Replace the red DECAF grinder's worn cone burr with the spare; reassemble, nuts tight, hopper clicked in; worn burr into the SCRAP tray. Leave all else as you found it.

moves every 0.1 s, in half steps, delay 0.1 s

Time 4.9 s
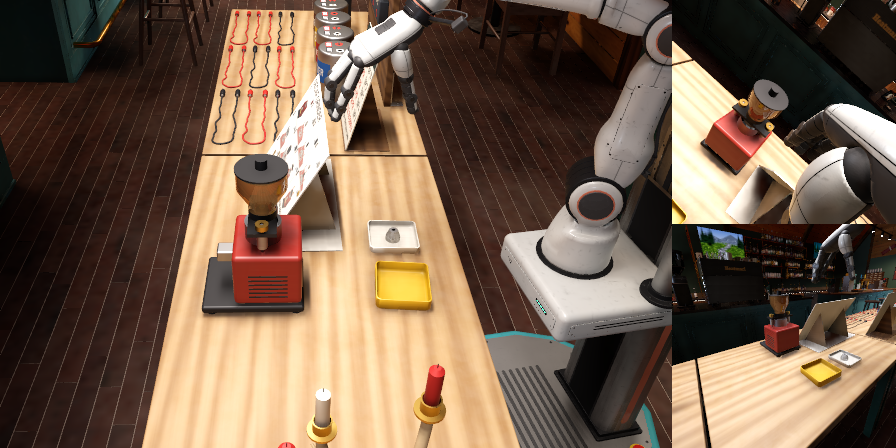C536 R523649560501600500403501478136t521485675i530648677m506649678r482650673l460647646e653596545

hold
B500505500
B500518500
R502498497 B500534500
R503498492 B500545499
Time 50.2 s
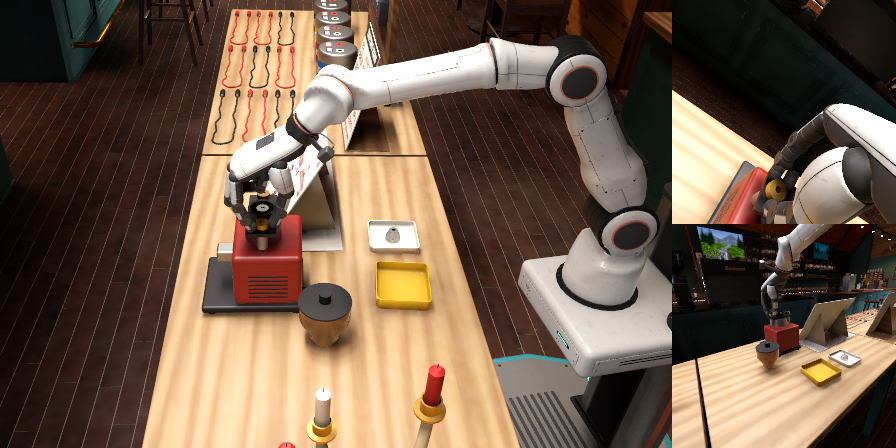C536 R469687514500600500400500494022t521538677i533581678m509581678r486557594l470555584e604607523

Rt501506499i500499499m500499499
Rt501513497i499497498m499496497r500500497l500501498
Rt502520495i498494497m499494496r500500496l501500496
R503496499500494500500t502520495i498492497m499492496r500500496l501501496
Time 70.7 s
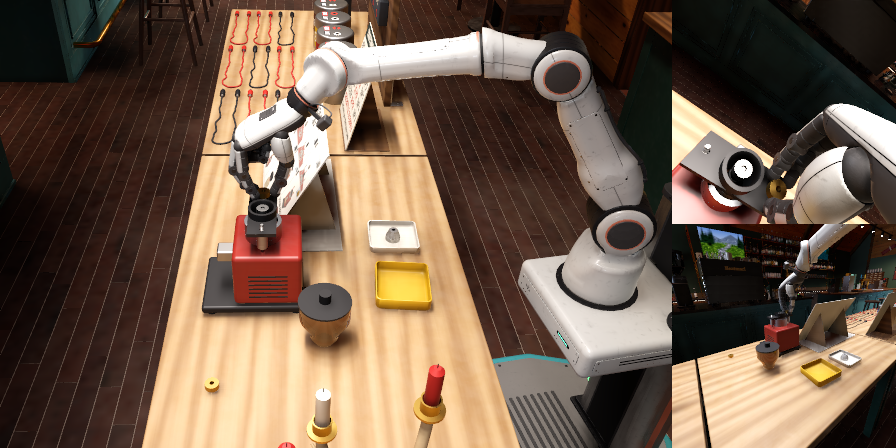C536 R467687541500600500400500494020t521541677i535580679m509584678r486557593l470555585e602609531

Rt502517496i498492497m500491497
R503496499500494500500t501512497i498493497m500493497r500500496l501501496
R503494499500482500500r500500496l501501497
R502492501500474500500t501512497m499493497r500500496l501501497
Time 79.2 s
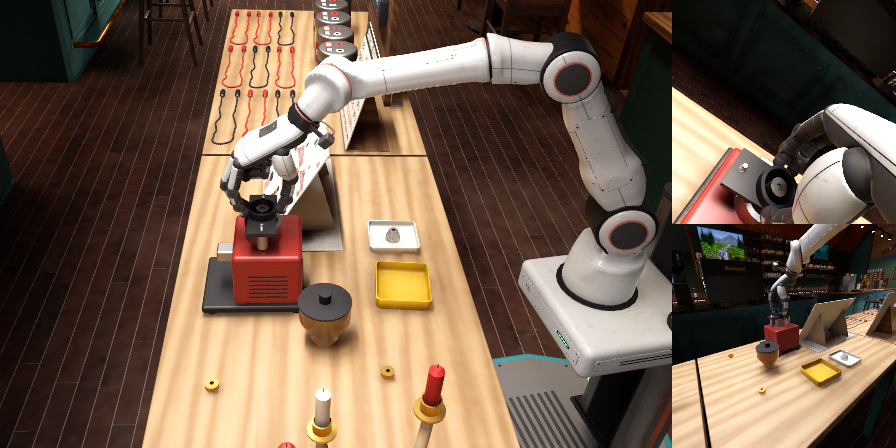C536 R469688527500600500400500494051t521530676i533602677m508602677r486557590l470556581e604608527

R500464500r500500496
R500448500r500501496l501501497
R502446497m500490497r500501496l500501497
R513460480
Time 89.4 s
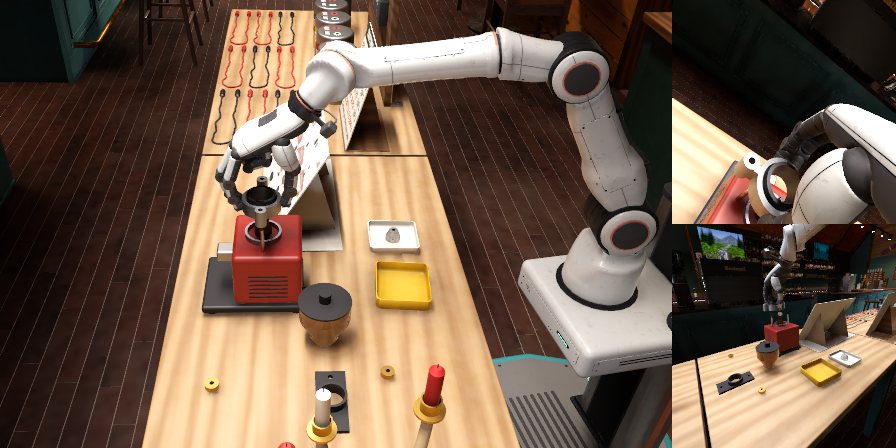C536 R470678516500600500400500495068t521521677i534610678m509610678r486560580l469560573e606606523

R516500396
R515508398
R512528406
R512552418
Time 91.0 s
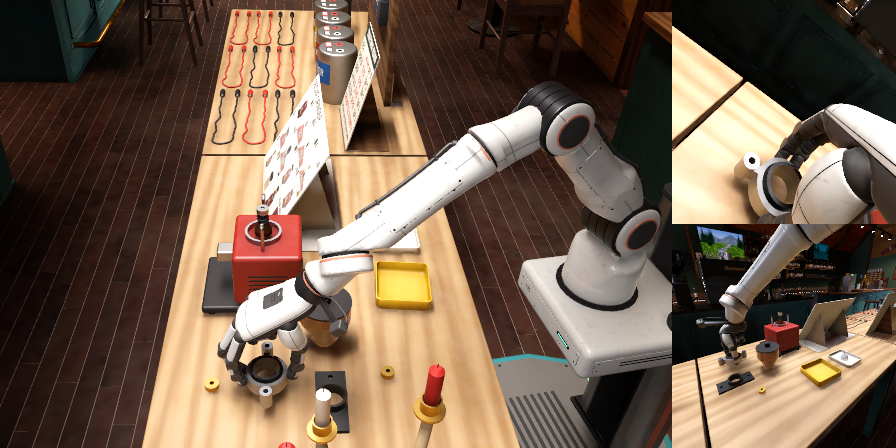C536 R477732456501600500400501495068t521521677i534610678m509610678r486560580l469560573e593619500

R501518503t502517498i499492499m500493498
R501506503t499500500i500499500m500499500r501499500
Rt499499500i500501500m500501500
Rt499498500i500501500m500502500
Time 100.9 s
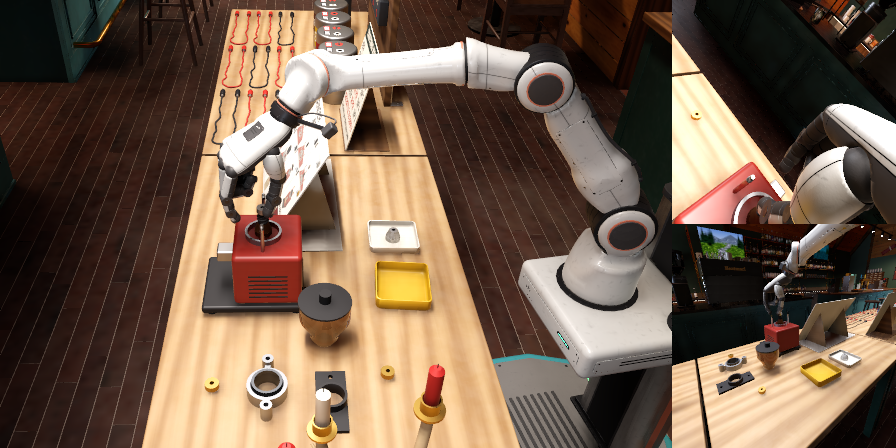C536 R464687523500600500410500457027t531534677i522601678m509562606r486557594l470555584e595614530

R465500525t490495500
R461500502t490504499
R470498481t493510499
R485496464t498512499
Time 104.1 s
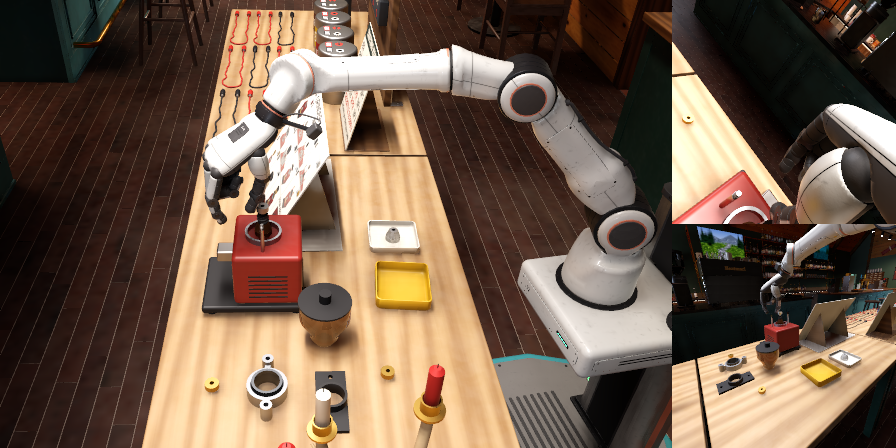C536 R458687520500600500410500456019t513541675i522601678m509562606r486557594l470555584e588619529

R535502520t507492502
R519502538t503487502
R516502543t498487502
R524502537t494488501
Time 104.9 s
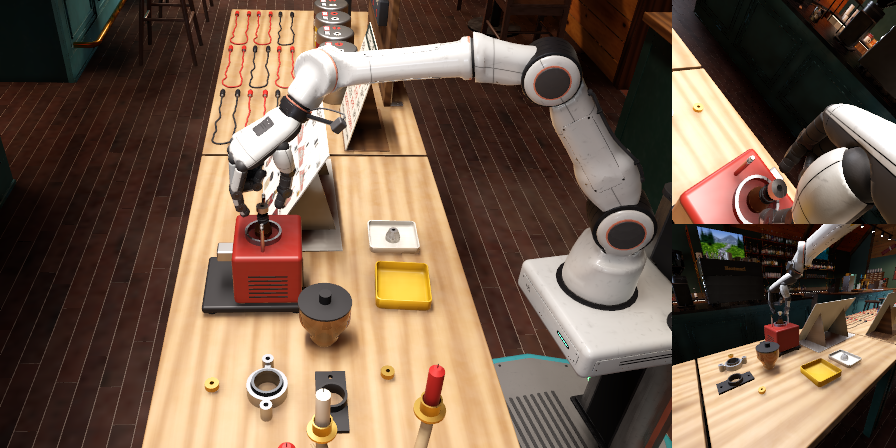C536 R468687527500600500410500457033t521528677i522601678m509562606r486557594l470555584e598612531

Rt500503500
R502502501
R501508503
R501516503
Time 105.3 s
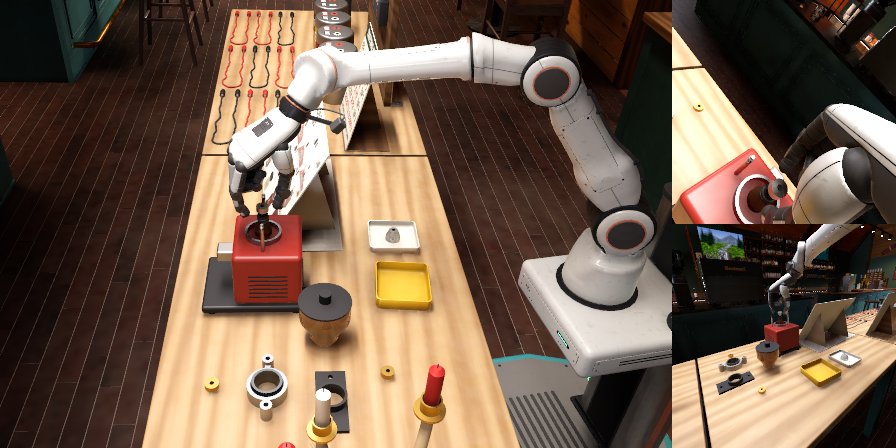C536 R468688527500600500410500457029t521531677i522601678m509562606r486557594l470555584e598612531

R504524500
R506522499
hold
hold
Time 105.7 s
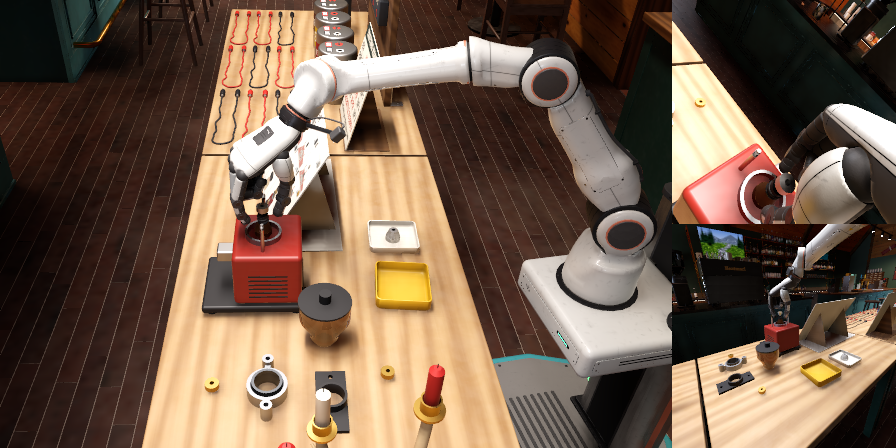C536 R468693527500600500410500457029t521531677i522601678m509562606r486557594l470555584e597612531

hold
Rt500506500i499495500
hold
R503498499t500506500i500494500
Rt500505500i500494500
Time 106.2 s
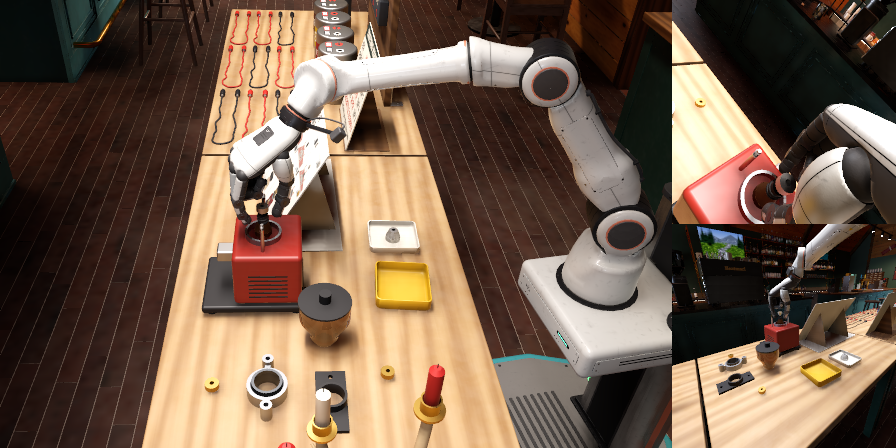C536 R468693527500600500410500457023t521536677i521598678m509562605r486557594l470555584e597612531

Rt500505500i500494500
Rt500505500i500494500
Rt500505500i500493500
Rt500505500i501493500
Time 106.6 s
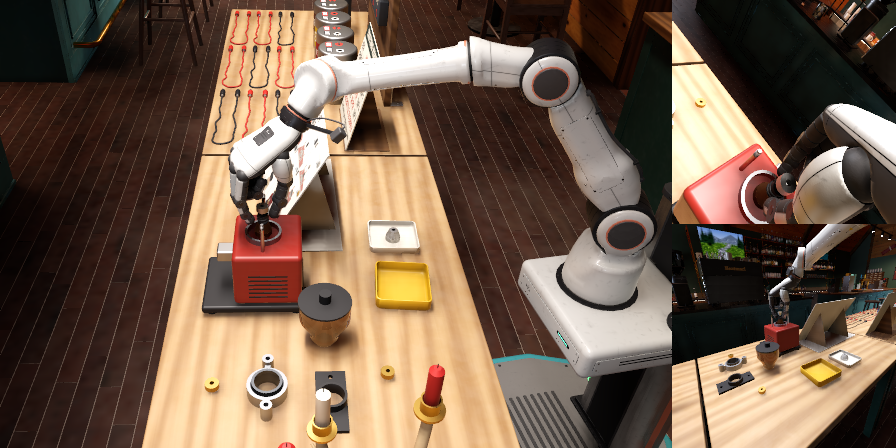C536 R468693527500600500410500457014t521542677i522592679m509562605r486557594l470555584e597612531

Rt500505500i501493500
Rt500501500i501493500
Rt500504498i500495498
Rt501511496i501489496m500500497r500501497l501501498
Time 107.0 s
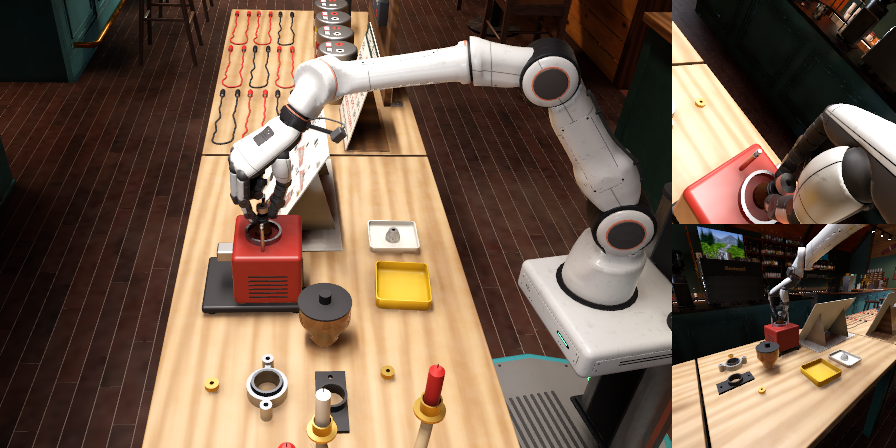C536 R468692527500600500410500457008t521545677i522586679m509562605r486557594l470555584e597612531

Rt501519494i502485494m500499495r500500496l501501496
Rt502520494i503484494m500500495r500500496
Rm500500495r500500496l501501496
R503494499m500500495r500500496l501501497
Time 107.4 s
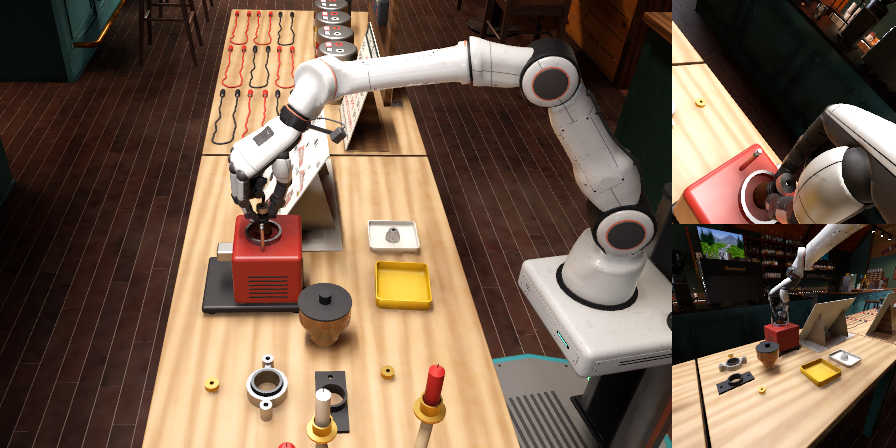C536 R468693527500600500410500457006t521546676i522584678m509561601r486557590l470556581e597612531

R503492499t502518495r500501496l501501497
R500492500m500500496r500501496l500501497
R500492500m500500496r500501496l500501497
R503492499
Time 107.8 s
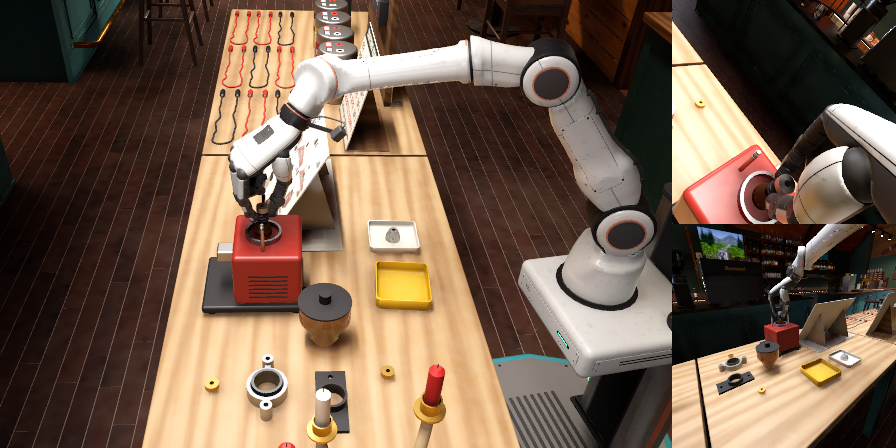C536 R468692527500600500410500457006t521546676i523584678m509562596r486558586l470558577e597612531

R503490499m500500496r500501496l500501497
R503492499
R502486501m500501497r499501497l500501498
R502470501
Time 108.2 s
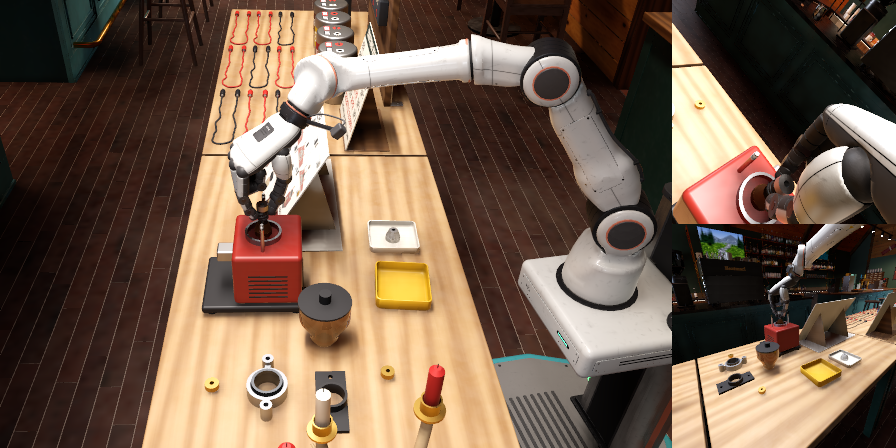C536 R468690527500600500410500457006t521546676i523584678m509562592r486559581l469559573e598612531

R502458501m500502498r499502499l500500499
R503456499
R502462494
R499466483
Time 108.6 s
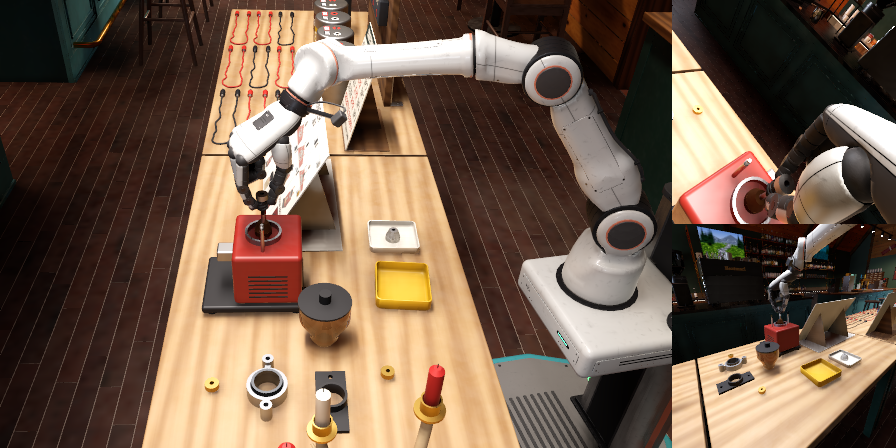C536 R468683527500600500410500457007t521546676i523584678m509564589r485560580l469559572e598611531

R495476459
R490490430
R486498406
R486500399
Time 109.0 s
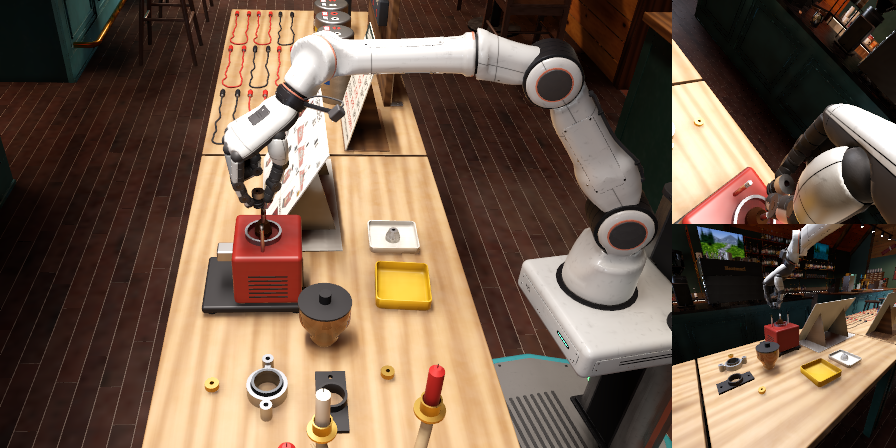C536 R467678518500600500410500457007t521546676i523584678m509564589r485560580l469559572e597612528

R486512399
R487532404
R488554417
R491572433
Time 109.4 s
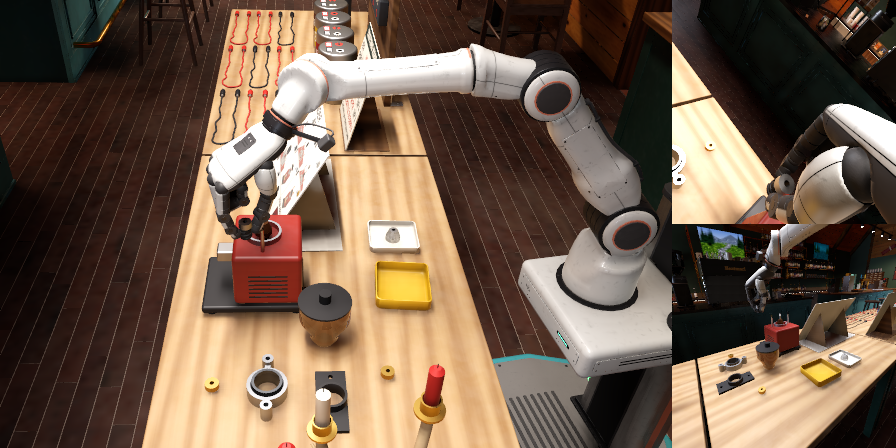C536 R463682496501600501410501457007t521546676i523584678m509564589r485560580l469559572e594614521

R493586448
R496596462
R497598475
R498602480
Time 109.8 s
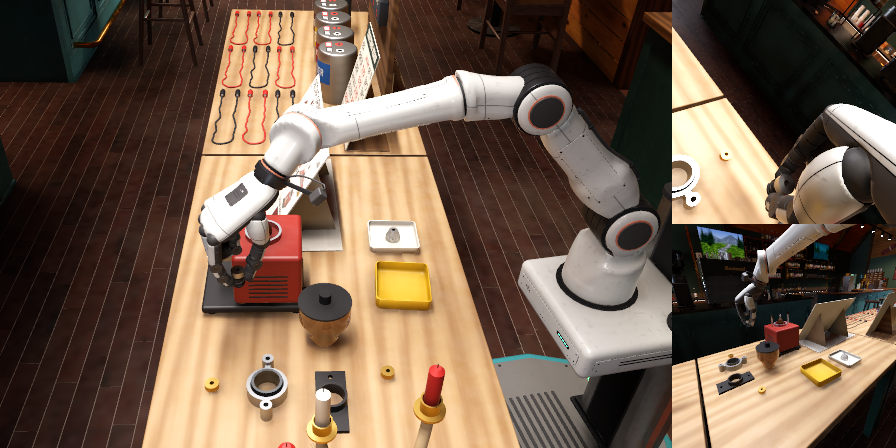C536 R461700484501600501410501457007t521546676i523584678m509564589r485560580l469559572e589618516

R500604486
R499604490t503518495r500501499
R499594494
R501582498
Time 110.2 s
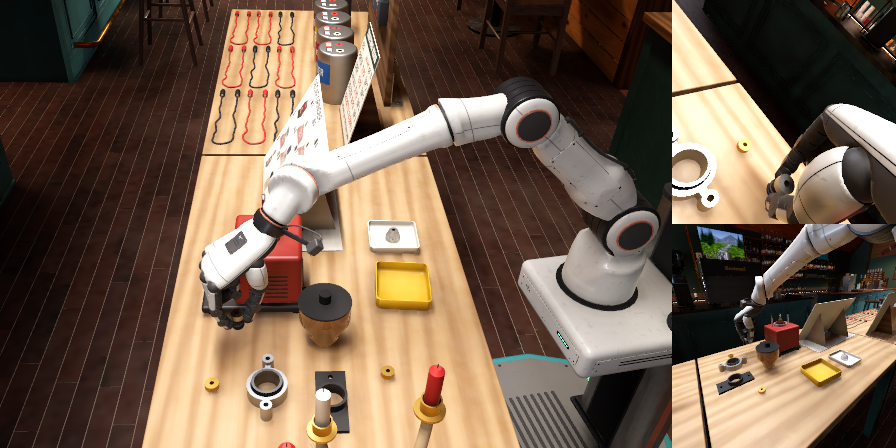C536 R460723480501600501410501457007t521546676i523584678m509564589r485561580l469559572e584624513

R502562501
R502540501
R501520503t501509498i501491498
R501508503t499500500i500499500
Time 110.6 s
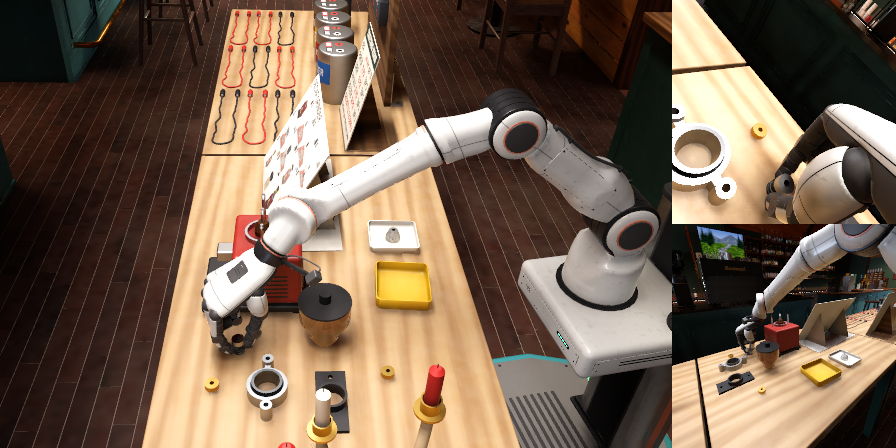C536 R460737479501600500410501457007t522547676i523584678m509564589r486561579l469559572e580629512

Rt500499500i500501500
Rt500498500i500501500
Ri500502499
Rt501498500i500503500
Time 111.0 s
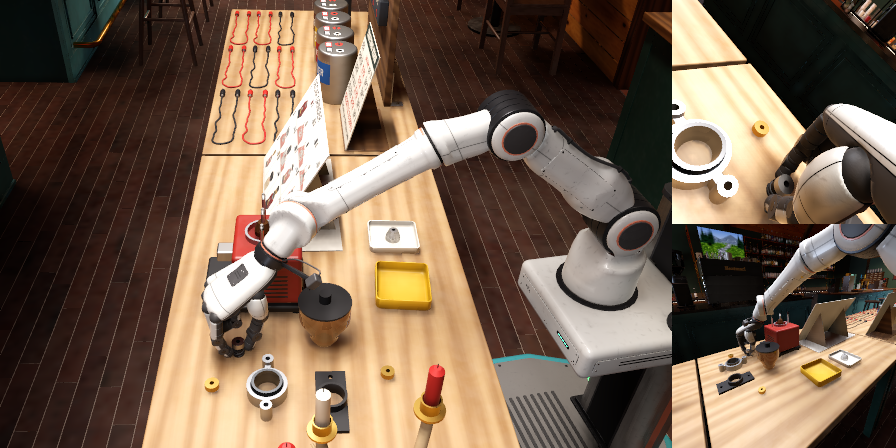C536 R460739479500600500410500457010t521544677i523586678m509564589r486561579l469559572e580629513

Rt500492500i499510500m500497504r500498505l501498504
Rt500488500i499514500m500499505
Ri499511500m500498511r500497510l501497508
Rm500501507l500499505
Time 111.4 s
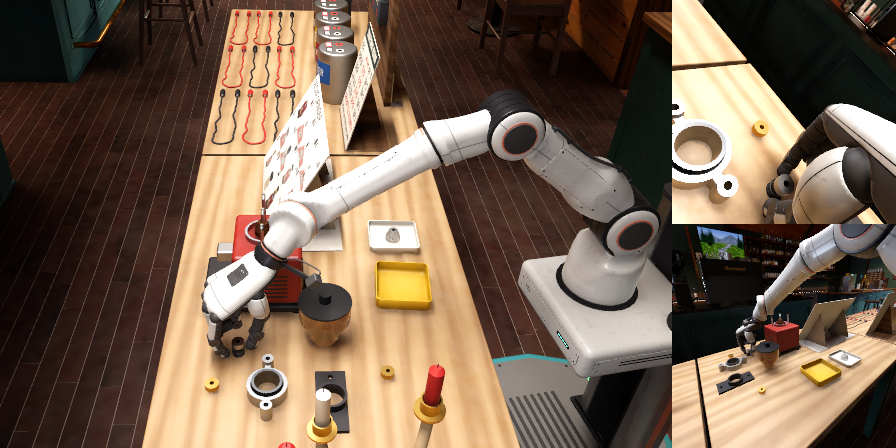C536 R460739479500600500410500457021t522537677i522595678m509562592r486559583l469558575e580629513

Rm500500509r500500505
R502484501m500500503r500500503l501500502
R502460501m499500503r500500503l501500502
R502444501m499500503l501500502
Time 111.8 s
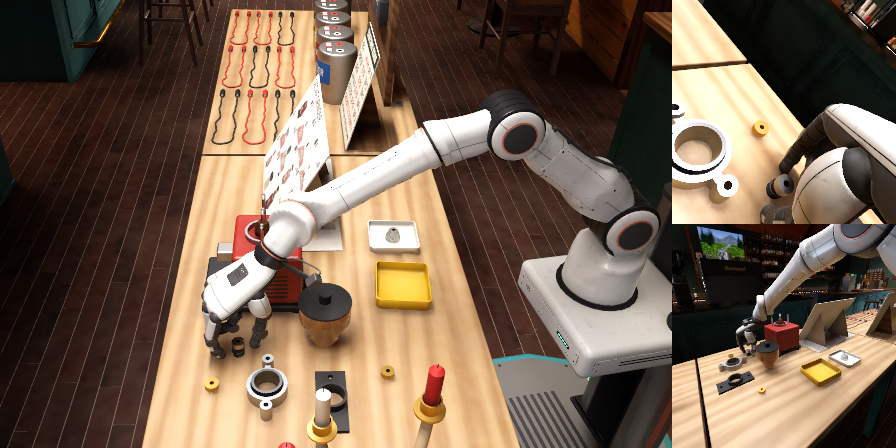C536 R460738479500600500410500457029t522532677i522601678m509562602r486558590l469556580e580629513

R503444502r500499502l500500503
R502458501m500500502
R502478501r500500501
Rl501499501
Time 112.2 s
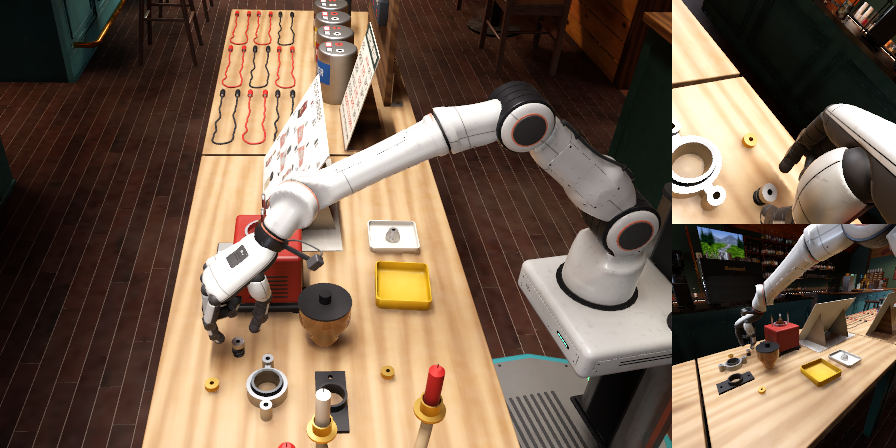C536 R460727479500600500410500457029t522531677i522601678m508562605r486557593l469556584e583625513

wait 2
Rt500499500i500502500
Rt500489502i499514502
Rt500473502i499529502
Rt500460500i500540499
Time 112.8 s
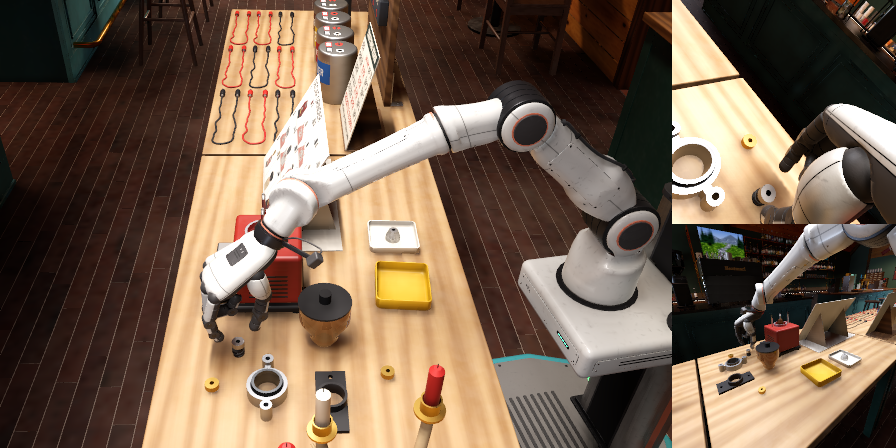C536 R460727479500600500410500457033t521529677i522605679m509562605r486557594l470555585e583625513

Rt501467498i501528497
Rt500478496i501518496
hold
hold
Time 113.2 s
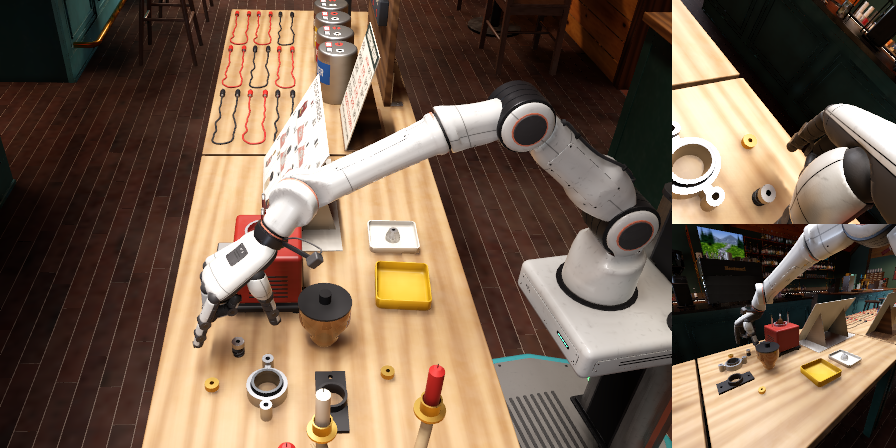C536 R460727479500600500410500457095t522488676i522645677m509562605r486557594l470555585e583625513

hold
Rt500499500
R502490501t500509502i500490502
R502468501t500515502i500484502
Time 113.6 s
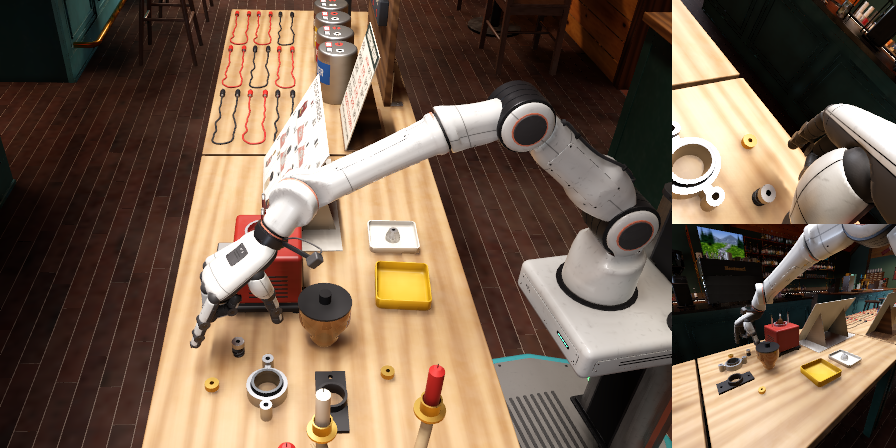C536 R460727479500600500410500457100t521484675i522648676m509562605r486557594l470555585e583625513

R502442504t500516501i500484501
R502424504t500511500i500488500
R503420507t500510500i500489500
R504420509t500512500i500488500
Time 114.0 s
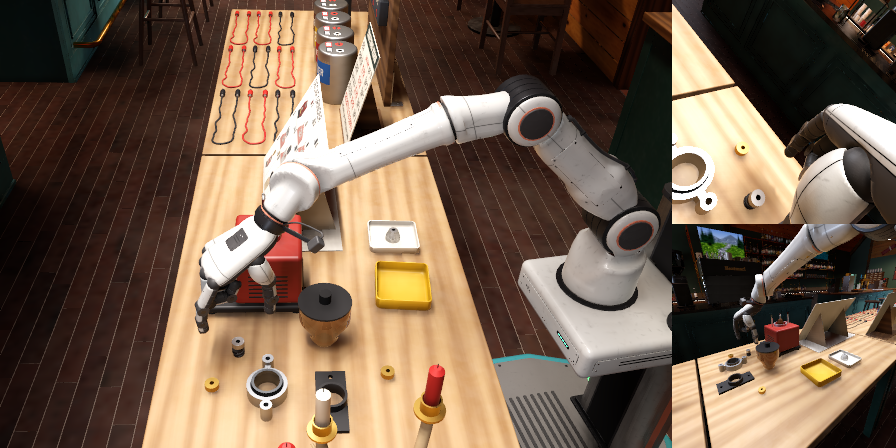C536 R460716480500600500410500457073t521501677i522630678m509562605r486557594l470555585e586622514

R505422515t500511500i500488500
R504422524t500510499i500489495
R505424529t500509499i500488488
R506424535t500509494i501488480
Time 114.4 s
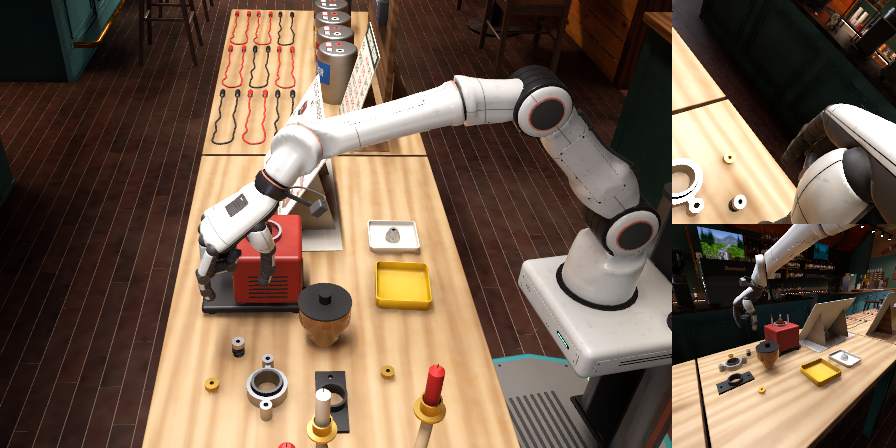C536 R461699482500600500410500457053t522514677i522614677m509562605r486557594l470555585e590618515

R508430536t500510488i502489483
R507436545500498500500t501509484i502492491
R509444553t500504491i501497498
R513462565t501504489i500498500
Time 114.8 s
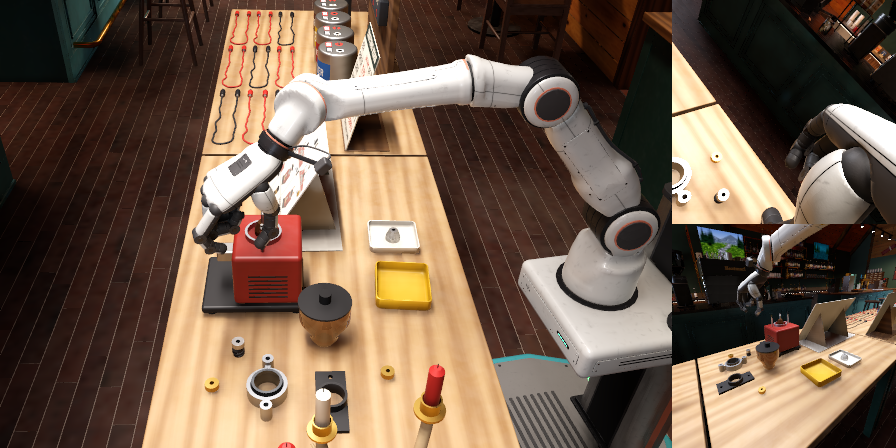C536 R462684491499600500410499456032t522528665i524599657m509562605r486557594l470555585e593615519

R514478572t501504493i500499500
R512492578501498498500
R514496580t501503499
R514498580t501503500
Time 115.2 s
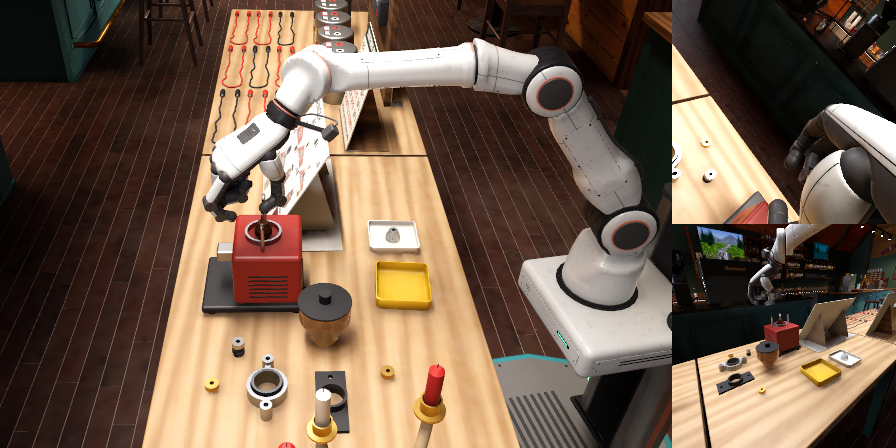C536 R464678506499600500410500455026t523532655i524597657m509562605r486557594l470555585e596613524

R513498577t500503500
R512500574501498498500
R513506562t500502500
R508526536
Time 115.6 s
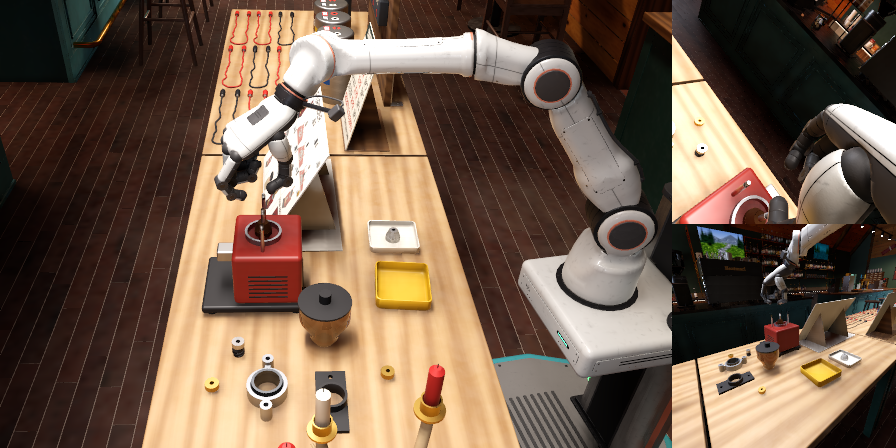C536 R467678523500600500411500455023t524535655i524597657m509562605r486557594l470555585e597612530

R504546512500500500500
R502562501
R502564501
R503558499
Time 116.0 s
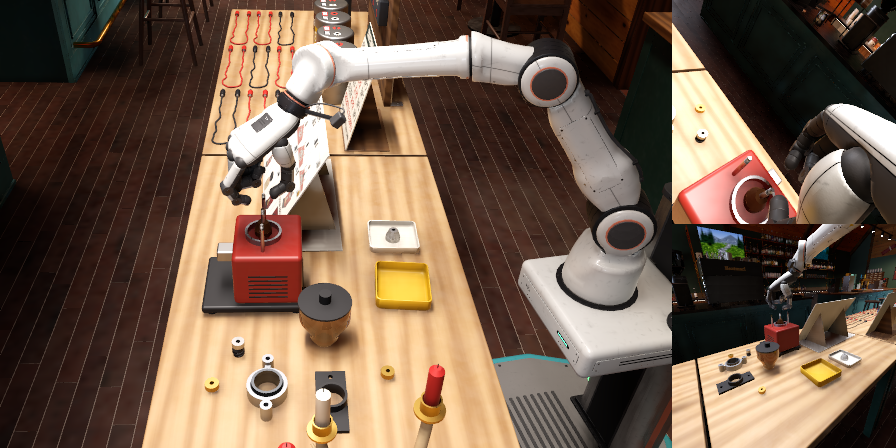C536 R468688528500600500411500454022t524537655i524597657m509562605r486557594l470555585e597613532

R503544499
R503522499
hold
hold
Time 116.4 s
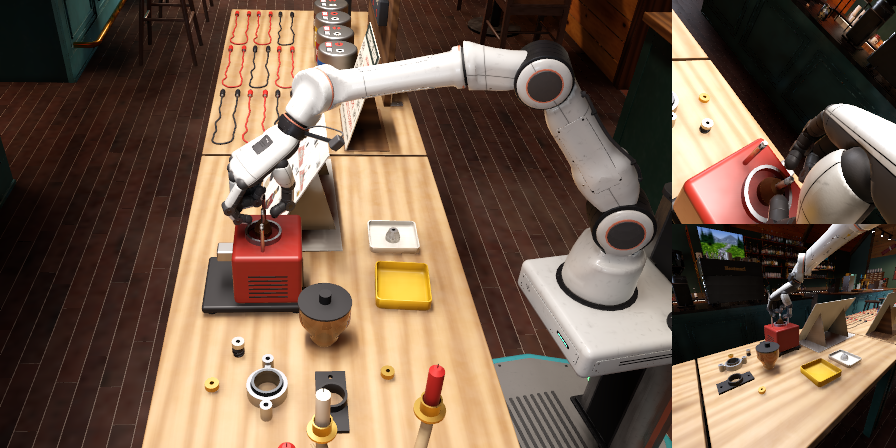C536 R468698528500600500411500454022t524537655i524597657m509562605r486557594l470555585e595613532

hold
R500514500
R502528501
R503532499
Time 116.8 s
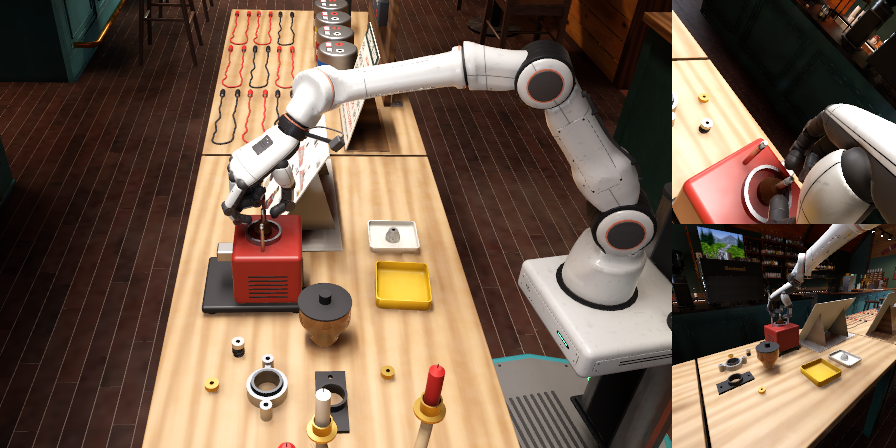C536 R468699528500600500411500454022t524537655i524597657m509562605r486557594l470555585e595614532

R503524499
R503512499
hold
hold
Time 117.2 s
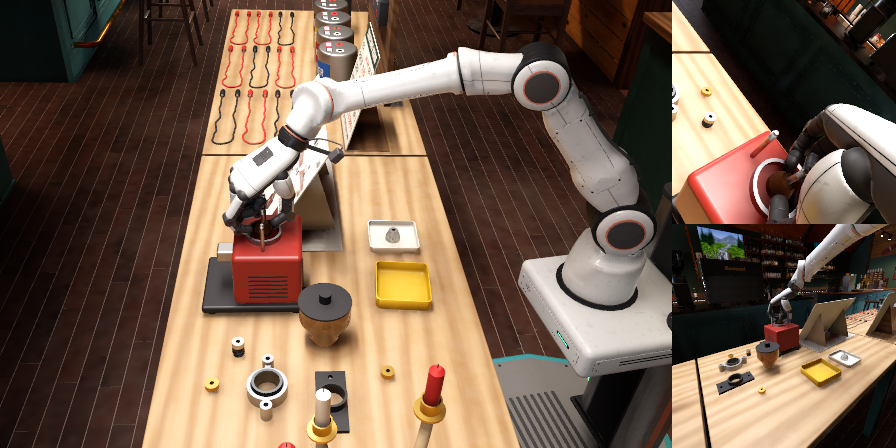C536 R468704528500600500411500454022t524537655i524597657m509562605r486557594l470555585e594614532

Rt500502500i500497500
Rt500504500i500495500
Ri500495500
Rt500503500i500495500
Rt500498500i501495500
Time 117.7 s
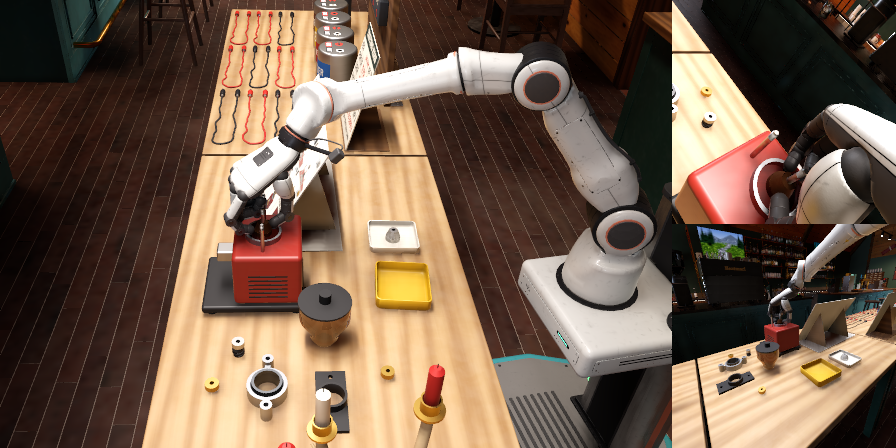C536 R468704528500600500411500454017t524539655i524593657m509562605r486557594l470555585e594614532

Ri501495500
Ri501494500
Ri500498500
Rt500505499i500497498r500500499l500500499
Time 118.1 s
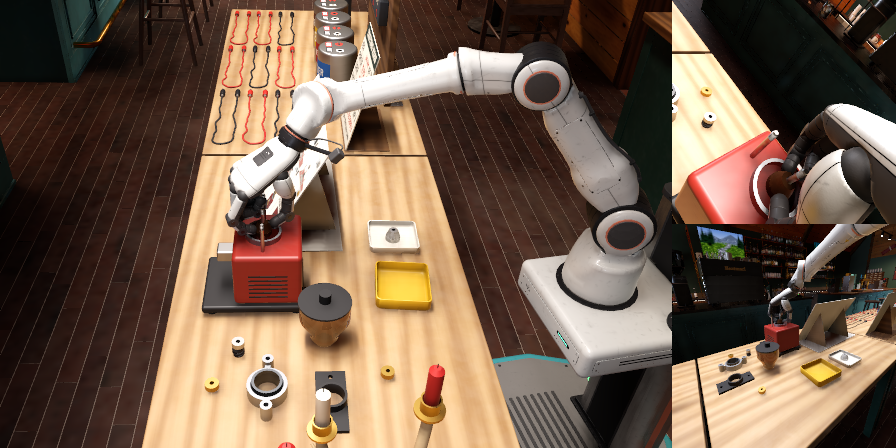C536 R468704528500600500411500454016t524538655i525588657m509562605r486557594l470555585e594614532

Rt501510497i501494496m500500496r500500496l500501497
Rt502514495i502489494l501500496
Rt502514495i502488494m500500495r500500496l501501496
R502496501t501516495i502486494m500500495r500500496l501501496
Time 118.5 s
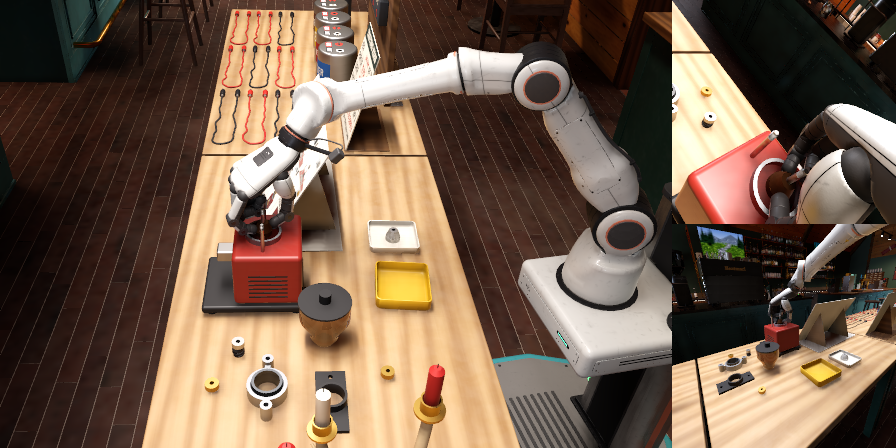C536 R468704528500600500411500454014t524539655i525587657m509562601r486557590l470556581e594614532

R502476501r500500496
R503454499m500500496r500501496l501501497
R503440499t502515494i503486493m500500496r500501496l500501497
R503438499
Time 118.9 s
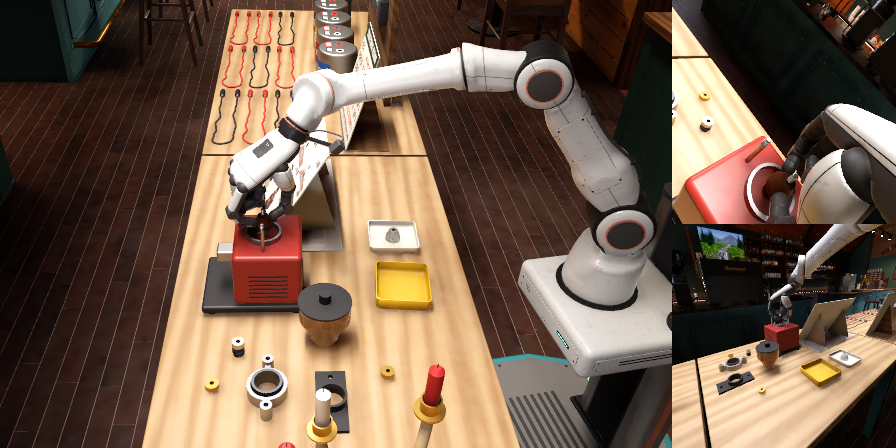C536 R468698528500600500411500454014t524540656i525588657m509562596r486557586l470557577e595614532

R502436501m500500496r499501496l500501497
R504438500m500500496l500501497
R517454499500498500500
R536474499500496500500m500502498r500502498l500501498
